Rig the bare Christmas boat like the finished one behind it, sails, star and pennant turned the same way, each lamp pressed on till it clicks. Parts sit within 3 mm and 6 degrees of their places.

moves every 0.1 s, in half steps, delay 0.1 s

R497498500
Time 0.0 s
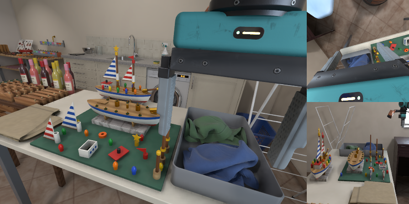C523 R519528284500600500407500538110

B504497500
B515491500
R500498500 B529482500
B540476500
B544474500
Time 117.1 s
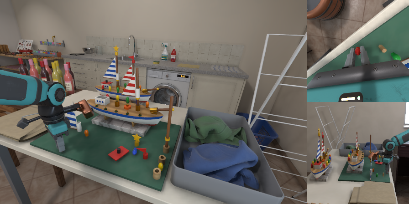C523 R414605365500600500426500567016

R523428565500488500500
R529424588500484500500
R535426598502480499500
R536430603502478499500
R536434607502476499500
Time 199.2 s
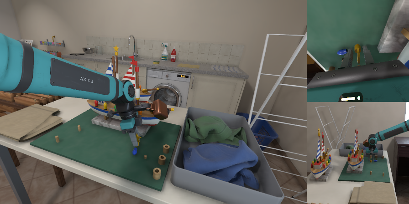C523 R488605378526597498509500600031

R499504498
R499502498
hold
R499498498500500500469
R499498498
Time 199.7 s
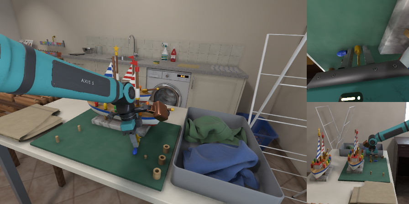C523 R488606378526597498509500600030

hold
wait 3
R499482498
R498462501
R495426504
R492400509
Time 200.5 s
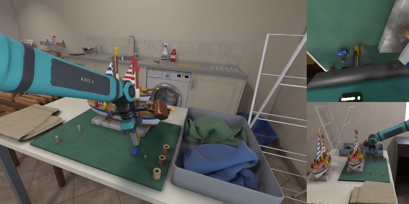C523 R488603378526597498509500600018

R487382517
R482376523
R478376531499500498500
R472378536
R468382541
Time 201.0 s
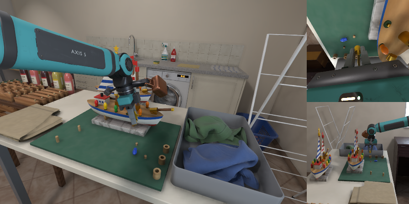C523 R485578382526597498509500600018

R468384544500500497500
R465386548
R462388550
R460390554
R457392556
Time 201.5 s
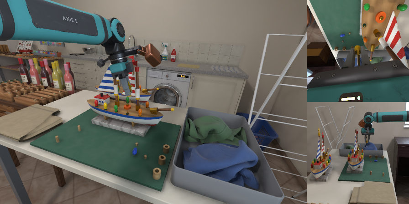C523 R477551393528596497509500600018

R457394559499500498500
R455398563
R452402567
R449408569
R446418572
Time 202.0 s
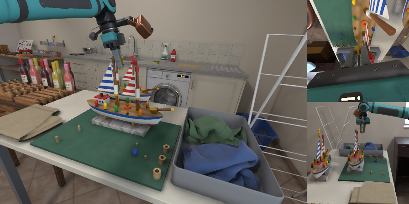C523 R467527407528596497509501600018

R446432572
R455462560499500498500
R469490542
R484510522
R496514508
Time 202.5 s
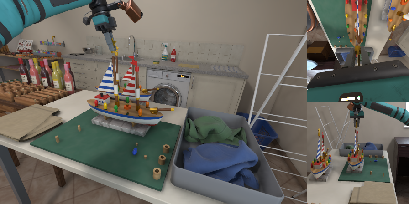C523 R456515422529596496509501600018

R502510499
hold
hold
hold
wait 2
R502498496
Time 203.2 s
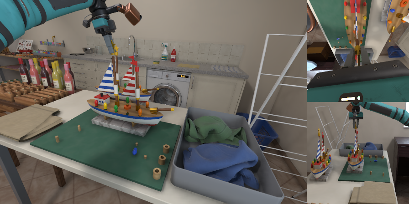C523 R455517423529596496509501600018

R504498495
hold
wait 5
R500500497
R502504499
R502508499
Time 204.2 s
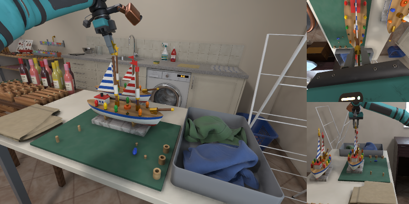C523 R456517423529596496509501600018

R500512497
R500516497
R500518497
R500518497
R500514497
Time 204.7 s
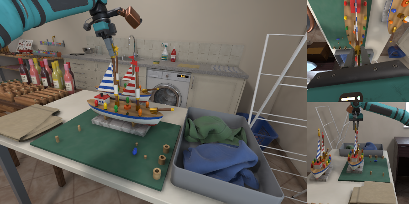C523 R456521423529596496509501600018

R500506497
R500502497
hold
hold
R502500499500500500513
R502498499
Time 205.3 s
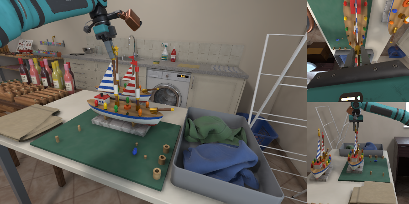C523 R456523423529596496509501600018

hold
hold
hold
hold
hold
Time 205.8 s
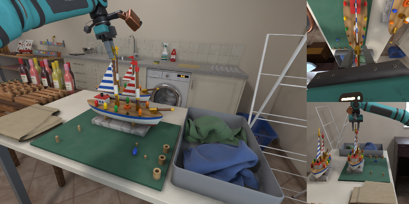C523 R456523423529596496509501600031

hold
hold
R498480497
R495460496
R492438499
R490426497500498500500
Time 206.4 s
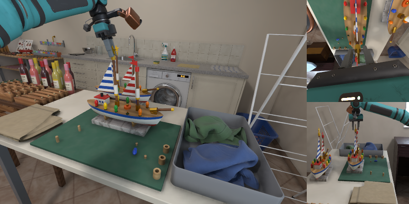C523 R455520423529596496509501600031

R494420492500496500500
R502424476500492497500
R521446445501484494500
R539470414501474492497
R552502395500466490500
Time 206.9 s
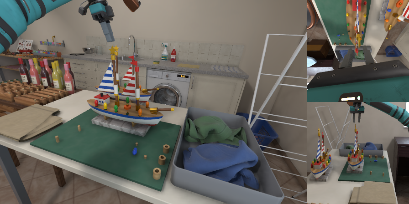C523 R455504420531595498504501600031

R555534395502462489500
R550560409503460488500
R547570418505458486500
R540574429505458486500
R537576436508458487500
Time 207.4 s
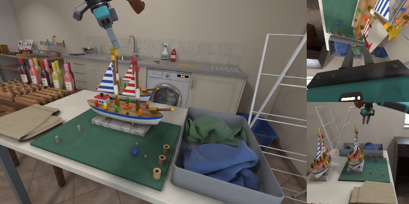C523 R467512398538592510474501597028

R532576442508458487500
R529574444509456488500
R527576448509456488500
R526576451509458488500
R524578455510458490500
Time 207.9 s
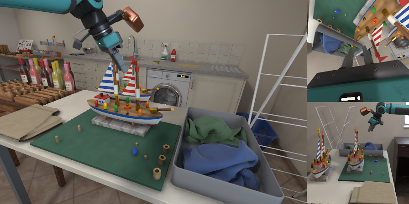C523 R475530385541587528442500582028

R521580457510458490500
R521582457511458492500
R519584459511458492500
R520588460512458493500
R519590461512458493500
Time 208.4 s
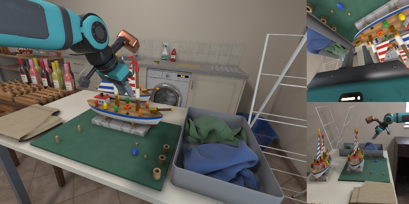C523 R480550375534581548418500558028

R519594461512458493500
R516598461514460495500
R516606464512460496500
R514610465512462496500
R513610471510466497500
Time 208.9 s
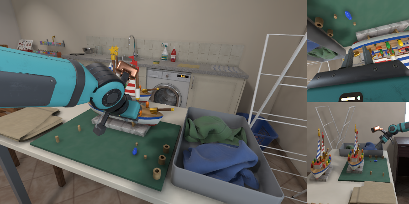C523 R484573367519573565404500528028

R511606475509470498500
R507584485507478500500
R504560495504486499500
R500532503
R500518503
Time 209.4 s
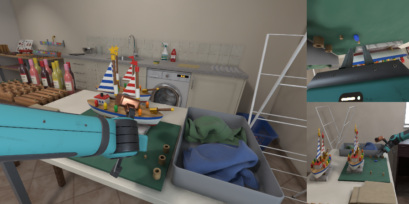C523 R487595362505568573400500507028

hold
hold
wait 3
R497498500
R496498501
hold
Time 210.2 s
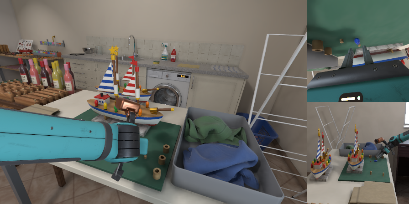C523 R487598363504568573400500506028

hold
hold
R499512506
R498526514
R497534517
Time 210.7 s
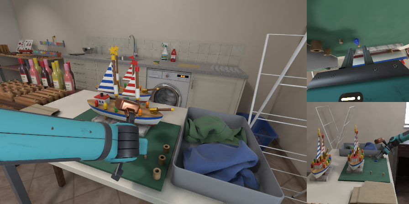C523 R487599363504568573400500506028

R499530516
R499522508
R499514506
R500506503
R498502501
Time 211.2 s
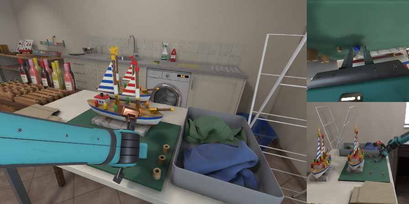C523 R487605366504568573400500506028

hold
hold
R499498498500500500472
hold
hold
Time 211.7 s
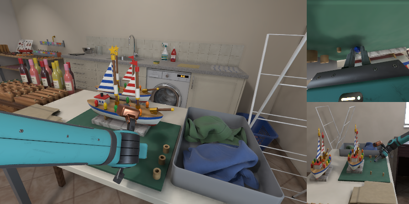C523 R487606367504568573400500506016

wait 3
R499482498
R497468500498498501500
R495456504491490502500
R490454507483480500500
R488456511476472498500
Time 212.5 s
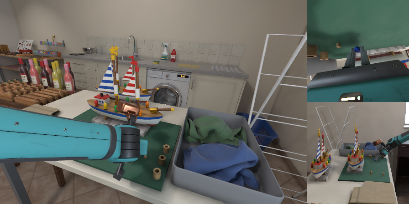C523 R486601367503570572400499504016

R485458511472468498500
R485462513470468497500
R485466513470468497500
R485470513472466496500
R487472512472466493500
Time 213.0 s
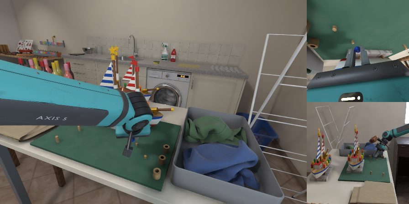C523 R484593370489584554402500480016

R488474514473466490500
R488474514473468490500
R489474513475468489500
R489476513473468487500
R491476512475466486500
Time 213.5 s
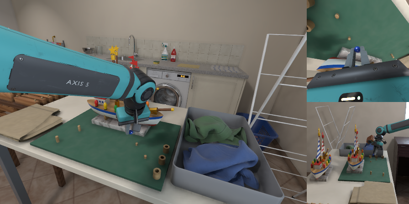C523 R481587373485594530411500455016

R491478514475466483500
R492478513477468482500
R491478514479468481500
R493478515479468481500
R495478516480468480500
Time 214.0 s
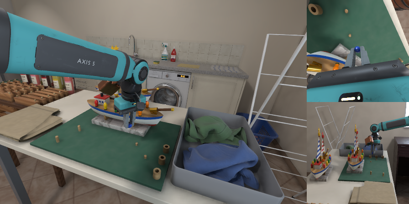C523 R479582376493599508426500433016

R496478518481468477500
R495480516482468476500
R494480519482466476500
R493480520485466476500
R495480524487468475500
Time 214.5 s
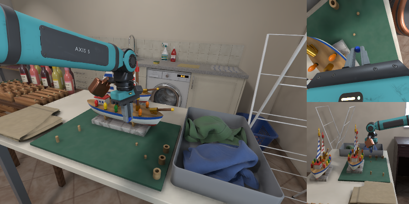C523 R478578381511599493446500416016

R495480524488468474500
R496480525489468471500
R495482526490468473500
R492482530492468472500
R492482533494468472500
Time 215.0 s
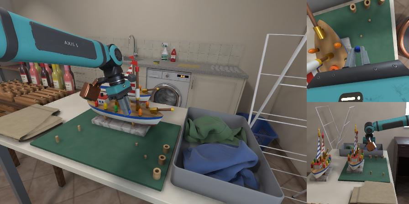C523 R477574387534593489470500405016

R492484536496466471500
R490486537496466471500
R490492540499468471500
R488498544502468472500
R490512540503470473500
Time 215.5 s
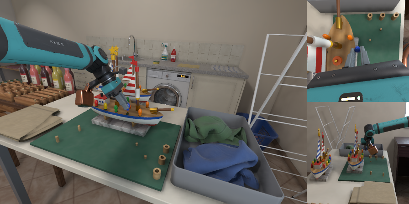C523 R475571395556583497496499400016

R491524532502474479500
R495526516502484486500
R496520505
R499510498
hold
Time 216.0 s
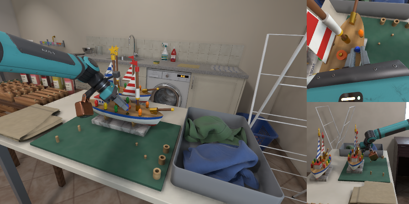C523 R473575402568573509513500401016

hold
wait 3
R503496498
hold
hold
hold
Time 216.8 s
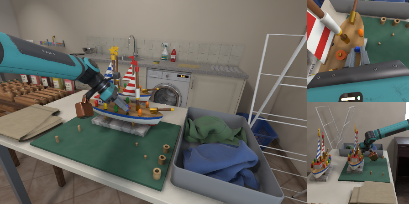C523 R474576402568573509513500401016

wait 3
R500500497
hold
R500504497
R500508497
R502514499
R500514500
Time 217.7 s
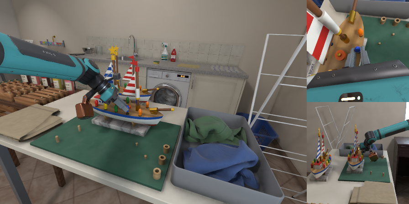C523 R474577402568573509513500401016

R499512498
hold
hold
R500506497
R500512497
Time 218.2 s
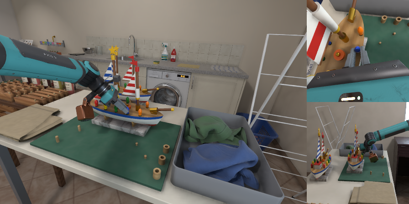C523 R474579402568573509513500401016

R500516497498500501500
R500520497
hold
hold
R500508497
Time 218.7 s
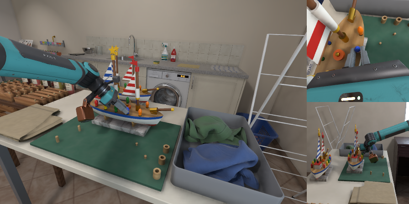C523 R474580402569572509513500401016

R500498497498500504512
R500496497
hold
hold
hold
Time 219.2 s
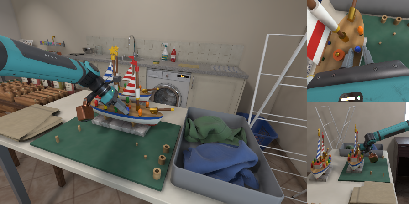C523 R474580402568573509513499401028

hold
R493482498
R486466495
R478450487
R472448476
R467468445
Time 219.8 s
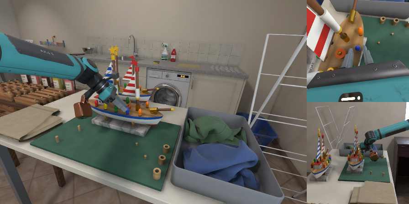C523 R472575401568573509514499401028

R466494416500500500522
R467510398
R471512402
R477506428
R485500456
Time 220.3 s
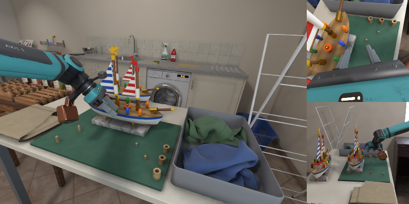C523 R464573384568573509514500401050

R493498480
hold
R499498496
R500496497
hold
